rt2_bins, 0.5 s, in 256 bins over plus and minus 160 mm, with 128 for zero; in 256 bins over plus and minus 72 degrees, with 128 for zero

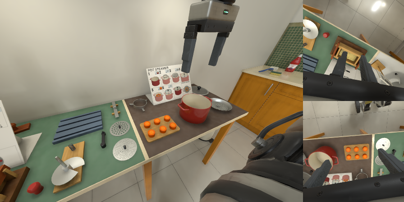R 283 -320 432, 0 0 -100, 0 100 0, 110. L 399 402 316, 0 0 -100, -14 99 0, 30. Base. Head -33 34. Camera 115 -48 504, 70 -45 -56, -54 -84 0

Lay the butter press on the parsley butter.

0 128 128 128 128 128 128 0 128 128 128 128 128 128 186 59 121 150 128 128
